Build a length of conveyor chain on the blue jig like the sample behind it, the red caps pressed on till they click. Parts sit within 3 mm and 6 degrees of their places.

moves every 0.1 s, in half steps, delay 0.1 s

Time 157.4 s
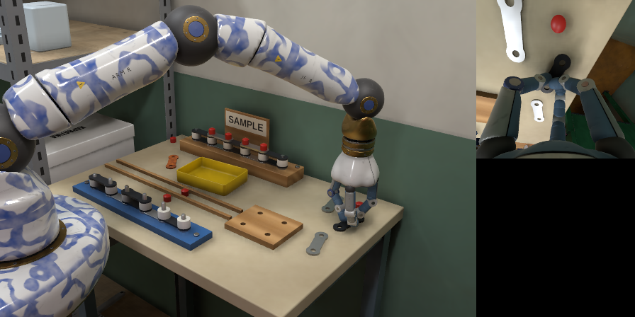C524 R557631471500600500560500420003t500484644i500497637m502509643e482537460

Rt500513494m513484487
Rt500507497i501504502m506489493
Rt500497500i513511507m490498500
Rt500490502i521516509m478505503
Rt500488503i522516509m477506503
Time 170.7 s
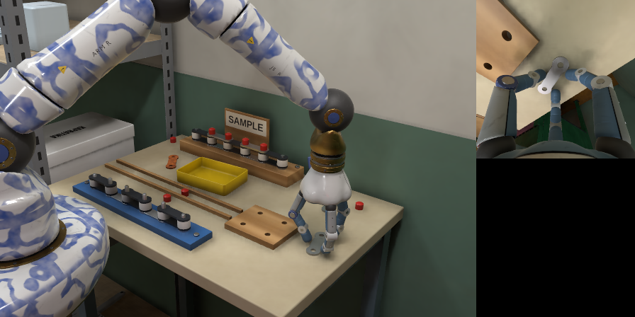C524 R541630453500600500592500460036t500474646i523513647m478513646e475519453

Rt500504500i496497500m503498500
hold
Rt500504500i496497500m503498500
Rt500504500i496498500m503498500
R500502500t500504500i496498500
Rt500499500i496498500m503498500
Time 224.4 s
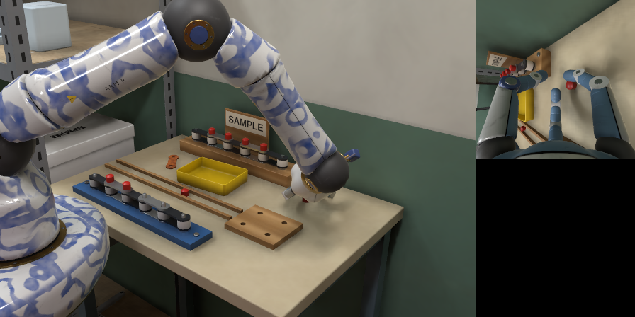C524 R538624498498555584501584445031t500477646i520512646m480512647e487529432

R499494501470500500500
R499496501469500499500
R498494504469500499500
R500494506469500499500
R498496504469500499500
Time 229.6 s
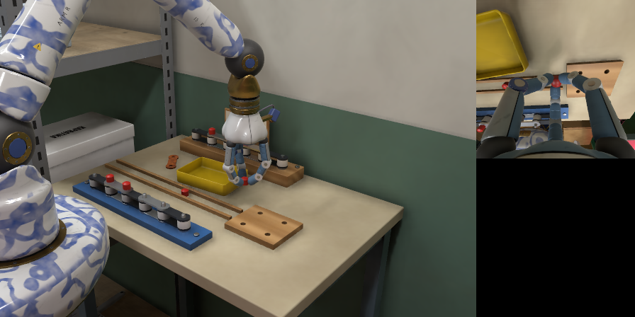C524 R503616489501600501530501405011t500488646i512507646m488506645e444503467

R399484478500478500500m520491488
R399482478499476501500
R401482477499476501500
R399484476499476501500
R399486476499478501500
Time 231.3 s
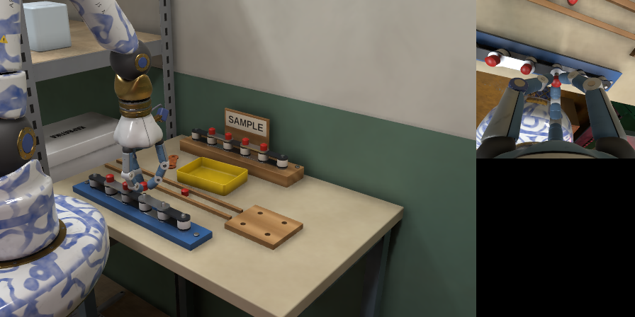C524 R454614479501600502559501419011t500488646i512507646m488507645e420486442

R500510497506500500500
R500512497
R500512500503500500500
R500512500
R500510500t500511494i485491491m515493492
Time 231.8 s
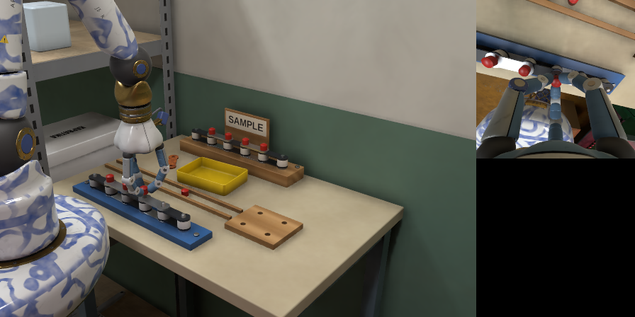C524 R454617479501600505559503419011t500488646i512507646m488507645e421487443

R500506500t500504498i495497497m505497497
R500504500t500499500i501500500m499500500
Rt500499500i501500500m499501500
Rt500498500i501501500m499501500
Rt500498500i501501500m498501500
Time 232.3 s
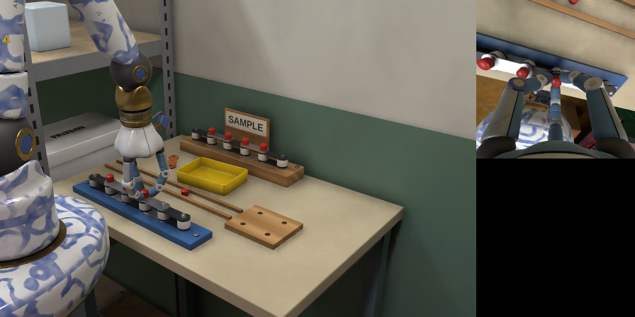C524 R455618479501600505559503419015t500486646i514508646m487507646e422487445

Rt500494500i504502500m496503500
Ri504503500m495503500
Ri503502500m497502500
R500498500t500498500
R500484500m499500501
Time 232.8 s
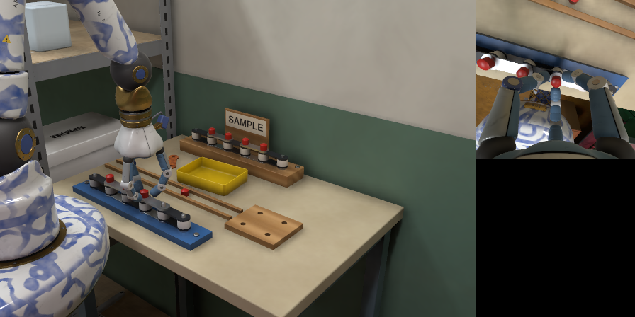C524 R455618479501600505559503419025t500480646i518511646m482510646e422487445

R500470500
R500466500
R501472499
R500484500
hold
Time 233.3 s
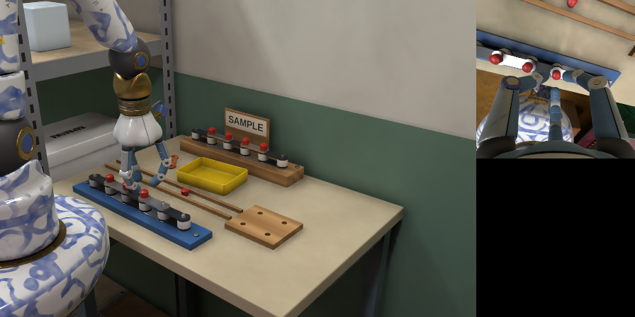C524 R455612479501600505559504419027t500479646i518511646m481510647e420486438

hold
hold
Rt500496502i503501502m498502501
Rt500482505i515509505m485509504
Rt500465506i534519505m466520505
Rt500448500i544525500m457525500
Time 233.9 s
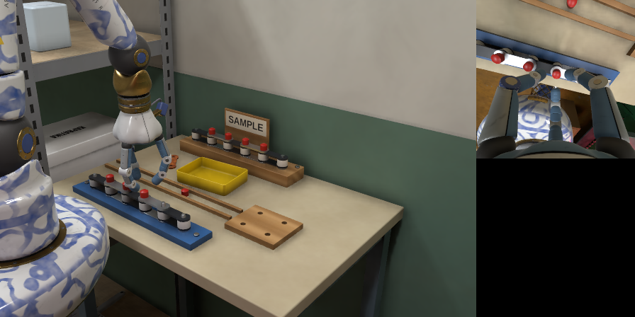C524 R454611479501600505559503419045t500469650i526515650m474515649e420485437

Rt500456496i540523496m461523496
hold
Rt500489496m488507496
hold
hold
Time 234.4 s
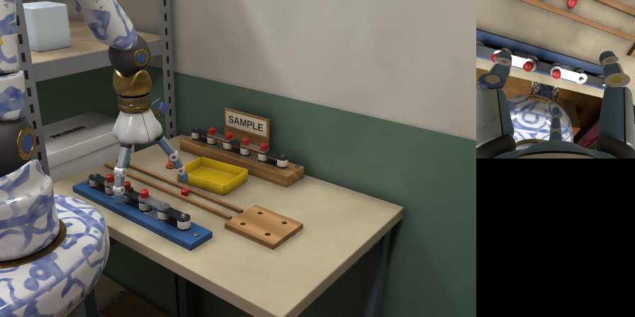C524 R454611479501600505559503419142t500419647i571541647m430541647e420485437

Ri500500499
R500498500t500511500i495497499m505497500
R500496500t500513500i490495499m510494500
R501494501t500512500i491495500m510494500
R501492501t500508500i490495500m509495500
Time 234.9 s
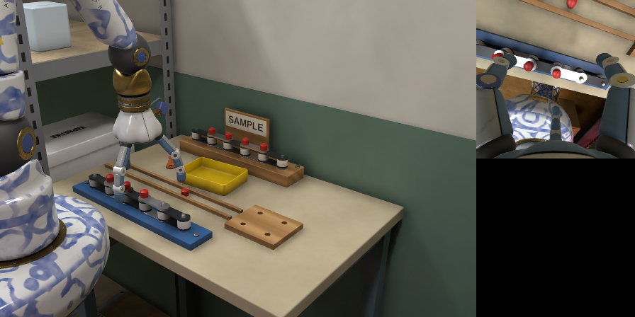C524 R454611479501600505559503419130t500429647i564537647m436537647e420485437

R503490503t500506500i490494500m510494500
R504490504500502500500t500505500i490494500m510494500
R507490507t500505500i491494500m510494500
R509492510499504499500t500506500i490494500m510494500
R509494513499506499500t500507500i490494500m510494500
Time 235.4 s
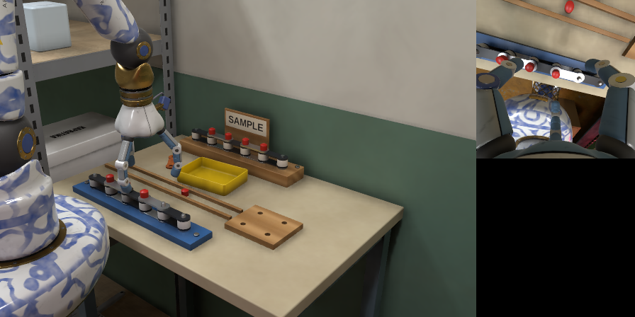C524 R456608481501600505558503419102t500438647i550529647m450529647e419485436

R509498516499506501500t500508500i490494500m510494500
R512500519499506501500t500508500i490494496m510494496
R516502521499506501500t500508500i490494492m510494491
R517504522500506500500t500508500i490494489m510494488
R516506523500506500500t500509498i490494489m510494489
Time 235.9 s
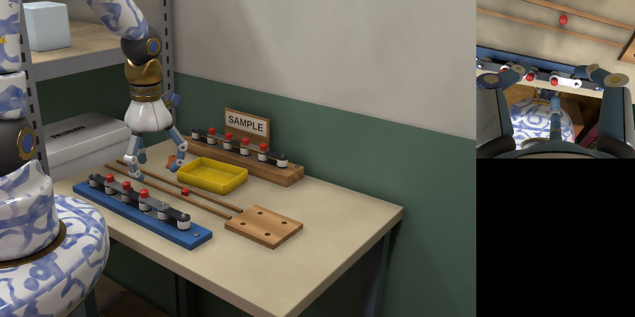C524 R459608485501600503553502415070t500450647i534519642m466519641e420486441

R516506523500508500500t500512493i490495493m510495494
R516506523499508501500t500512489i491495496m510495497
R515508522499508501500t500512488i492495499m506497499
R516510523500508500500t500511492i495497500m505497500
R517508522500508500500t500508496i496498500m503498500
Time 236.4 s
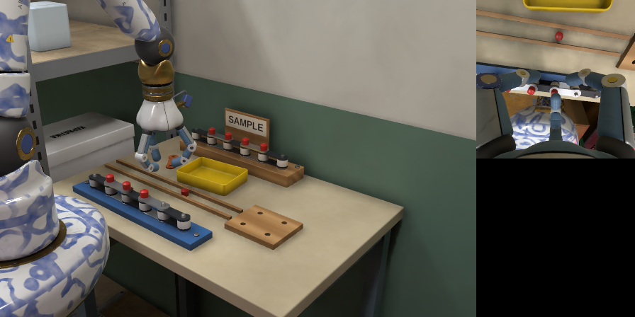C524 R464610492500600502547502412038t500467635i521512633m479512633e422489450

R516508521500508500500t500506499
R516510521500506500500t500505500
R513510520500506500500t500505500
R513510520499506501500t500503499m501499499
R513510518499506501500t500503499i496498498m504498498
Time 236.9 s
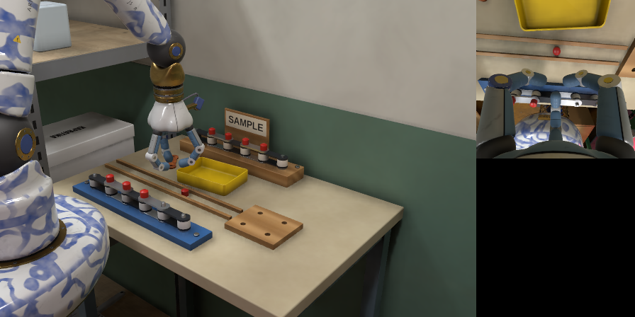C524 R468613497500600501541501409027t500477633i518511633m482511633e425492457

R512510516500506500500t500502500i500499500m501500500
R509510513499506499500t500501500i498499499m502499499
R509510513i502501501m498501501
R508510512500502500500
R508508509
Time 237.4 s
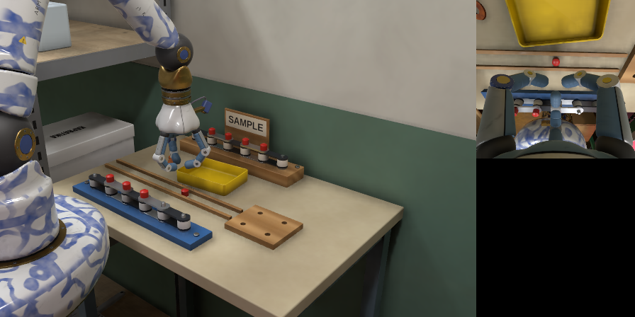C524 R471616501500600500537500407024t500479632i517510632m483510632e427495463

R507508507
R504508507
R503508506
R503506503
R503506503
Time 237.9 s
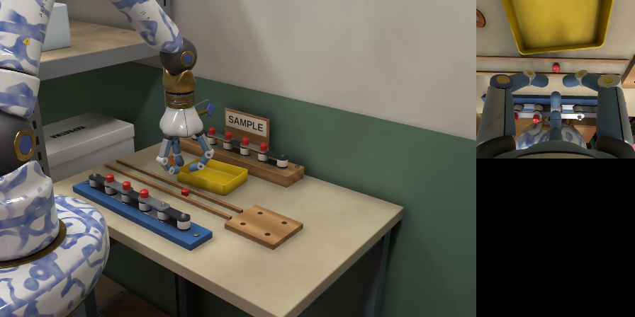C524 R472618503500600500537500407026t500479632i518510633m482510632e428497466

R501506501
R501506501
R501504499500502500500
R500502500
R500500500
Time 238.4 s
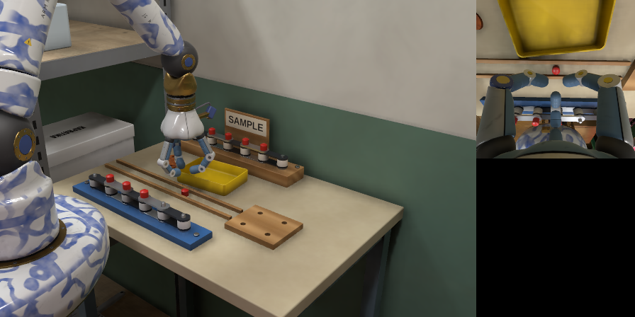C524 R473620503500600500536500407026t500479632i518510633m482510632e429498468

hold
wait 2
R501518499
R501536499
R500548500
R499548499
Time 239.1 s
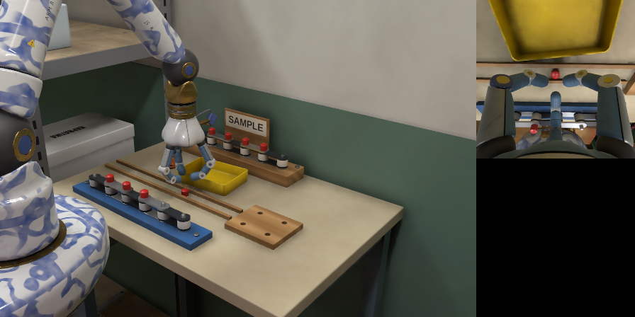C524 R473625503500600500536500407026t500479632i518510633m482511632e430500470

R501536499
R500522500
R499510499
hold
R500502500
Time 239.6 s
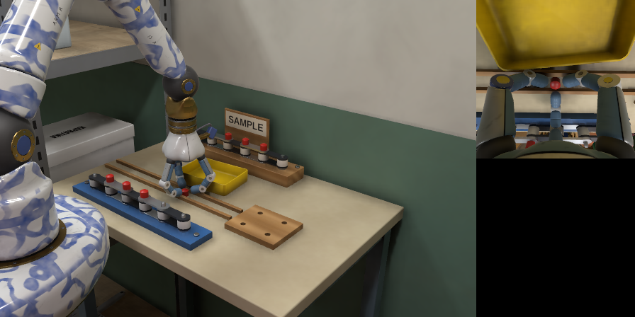C524 R473632503500600500536500407025t500479632i518510632m483510632e433504474

Rt500503501i498499501m501499501
Rt500505501i496498501m503498501
hold
Rt500505500i496498500m504498501
Rt500504500i496497500m504498501
Rt500504500i496497500
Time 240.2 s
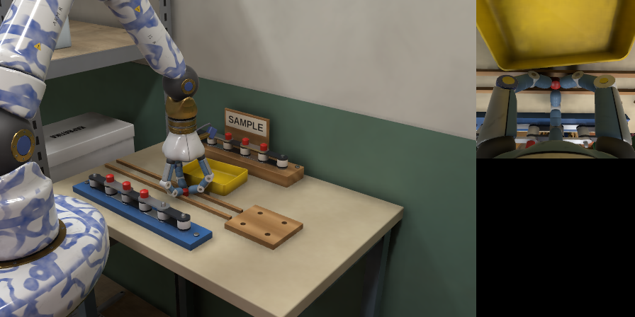C524 R473632503500600500536500407015t500485633i513508633m486508632e433504474

Rt500504500i496497500m504498501
Rt500501498i498499498m501499499
Rt500503497i495498496m504498497
hold
hold
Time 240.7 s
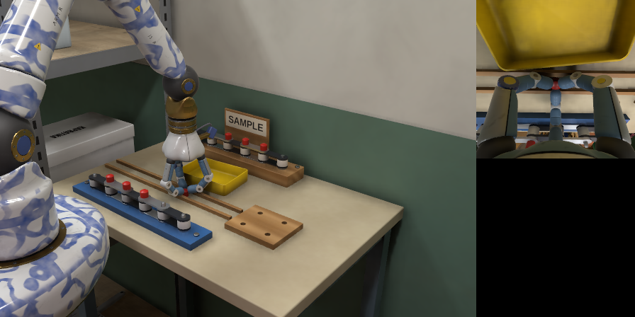C524 R473632503500600500536500407012t500487632i512506632m487508632e433504474

Rt500502499
hold
Rm504497498
hold
R500500500
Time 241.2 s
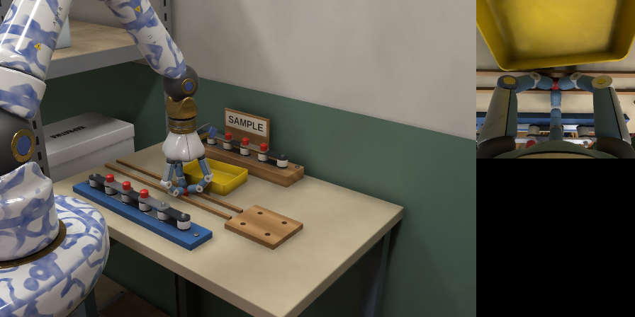C524 R473632503500600500536500407012t500486632i511507632m487508632e433504474

R500488497
R499474493
R495456474
R491446454
R486446434i497498498m504497497
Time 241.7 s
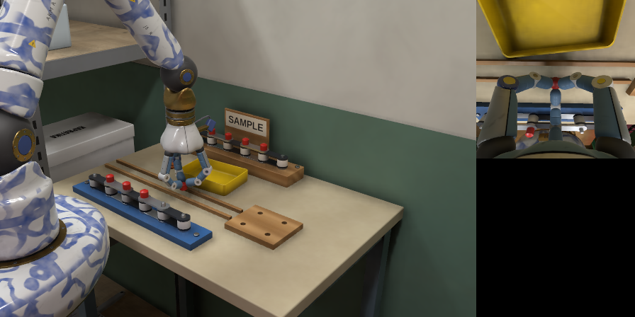C524 R472625499500600500536500407011t500486632i511507632m487507632e431500470

R484454423500500500500
R484460417
R485466416
R486476423
R487488436
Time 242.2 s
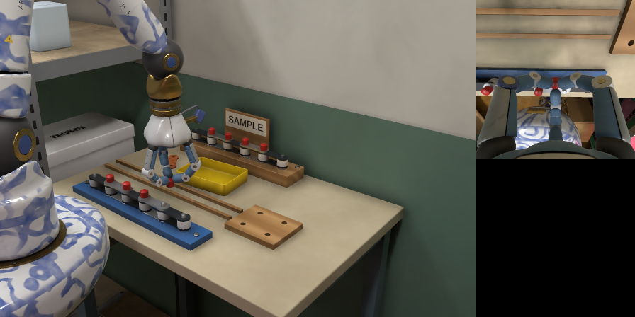C524 R468614479500600501536501407011t500486632i511506632m488507632e425489449

R491504457
R497514476
R499514490t500502499i499499500m503498498
R500510497
R500506500
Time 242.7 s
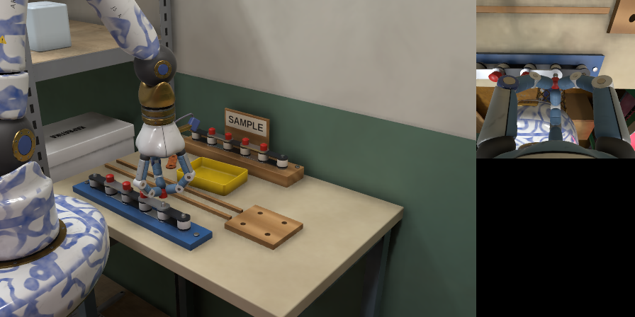C524 R466615470500600501536501407011t500486633i511506632m488507632e424487443

Rm502498498
hold
hold
hold
R499504499501500499500
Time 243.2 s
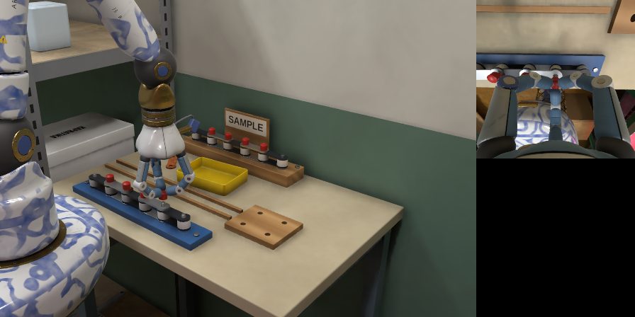C524 R466616470500600500536500407011t500486633i512506633m488507632e424487444

R499508499503500497500
R500510500
R500512500
R500512500
R500508500t500501499
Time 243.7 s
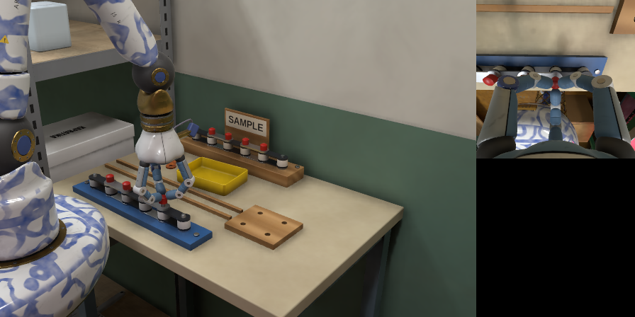C524 R466618470501600501536501407011t500486633i512506633m488507632e425488445

R500506500i499500500m501499500
Rt500499500i501500500m499500500
Rt500498500i501501500m499501500
Rt500497500i502501500m498501500
Rt500494500i506504500m494504500
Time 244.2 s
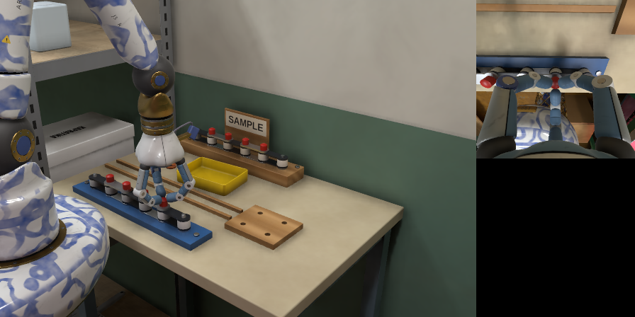C524 R466619470501600502536501407013t500485633i512507633m487507632e426488447

R500500500t500494500i506504500m495503501
hold
hold
R500494500m499501500
R501488499499500501500t500504500i497499500m502499500
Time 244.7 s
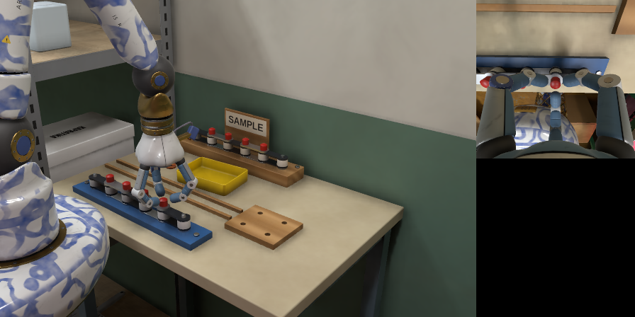C524 R466619470501600502536501407026t500479632i518510633m482510633e426488447

R501486499t500506500i496497500m504498500
R500488500499500501500i496497500
Rt500504500i496497500m504497500
Rt500501499i497498498m503498498
Rt500505496i491495494m508495494
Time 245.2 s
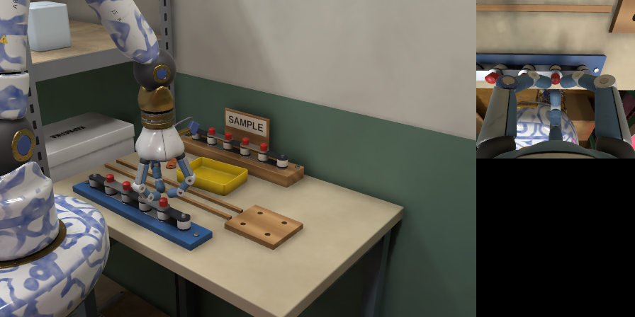C524 R466617470500600501536501407015t500485632i514508633m486508633e425488445

R500498500t500503500i496498500m504498500
hold
Rt500502502i499500503m501500503
Rt500503501i497499501m503498501
Rt500504500i496498500
Rt500504500i496498500m504498500
